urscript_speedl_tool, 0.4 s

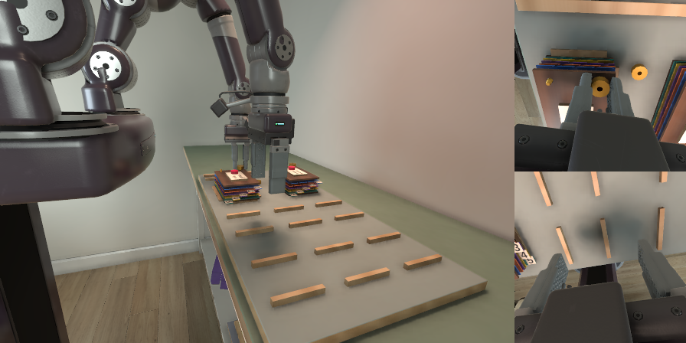R 22 133 441, 1 100 1, 34 0 -94, 86. L -49 176 727, 0 100 0, 98 0 19, 22. Base. Camera 261, 1 26 97, 100 -3 0

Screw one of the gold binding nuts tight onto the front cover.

speedl(in_tool([0.000, 0.000, 0.000, 0.00, 0.00, 0.00]), a=5) # right
rq_move(23) # right
speedl(in_tool([0.000, 0.000, 0.000, 0.00, 0.00, 1.99]), a=5) # left
rq_move(255) # left
set_base([0.000, 0.000, 0.000])
